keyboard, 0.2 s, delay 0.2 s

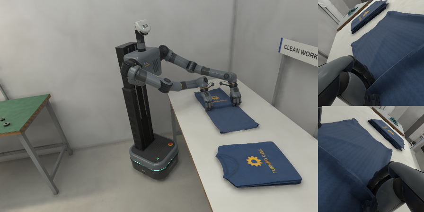R 316 836 1318, 1 100 0, 16 -1 -99, 19, tips 17 27 123, 25 63 125, 6 63 124, -14 64 121. L 520 835 1341, 0 100 0, -14 0 99, 18, tips 17 -28 124, 25 -63 125, 6 -62 125, -14 -61 121. Base. Camera 1655, -5 51 86, 99 11 0

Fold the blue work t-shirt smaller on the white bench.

R> a1 w3 x19 thumb -1 2 0 index 0 -4 0 middle 0 -3 0 ring 0 -2 0 L> a1 r1 w3 x18 thumb 0 -2 0 index 0 3 0 middle 0 4 0 ring 1 3 0
